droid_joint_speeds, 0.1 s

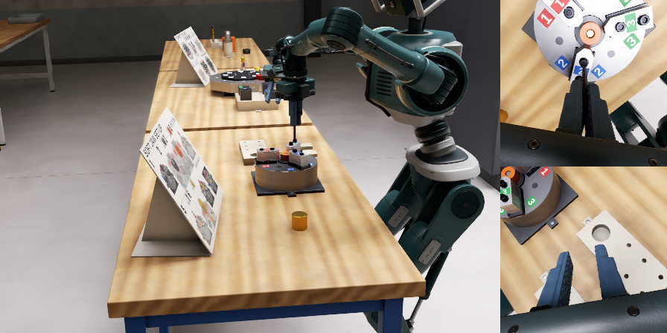R joints 103 91 -101 119 -66 60 -37, 402 -302 199, 31 55 -77, 86 -50 -1, 26. L joints 122 16 -112 107 117 -71 21, 377 18 205, 0 0 -100, -86 -51 0, 6. Torso joints 372. Base. Camera 671 1836 692, -8 -94 -32, -100 9 -2

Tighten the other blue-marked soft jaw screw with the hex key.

[0.00, 0.00, 0.00, 0.00, 0.00, 0.00, 0.01, 0.76, 0.29, -0.14, -0.31, 0.02, 0.28, 0.29, 2.05, 1.00, 0.000, 0.000, 0.000, 0.00]
